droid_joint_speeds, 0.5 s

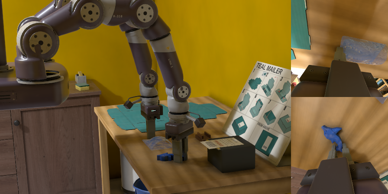R joints -7 62 18 80 -2 18 -122, 502 -144 793, 1 0 -100, 77 64 0, 21. L joints -8 55 29 80 1 15 9, 475 129 793, 0 0 -100, 2 -100 0, 0. Torso joints 777. Base. Camera 49 -1570 1322, 23 95 -21, 97 -24 -4

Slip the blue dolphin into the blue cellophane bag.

[-0.02, -0.03, 0.01, 0.02, 0.02, 0.00, 0.14, 1.00, 0.00, 0.00, 0.00, 0.00, 0.00, 0.00, 0.00, 1.00, 0.000, 0.000, 0.000, 0.000]
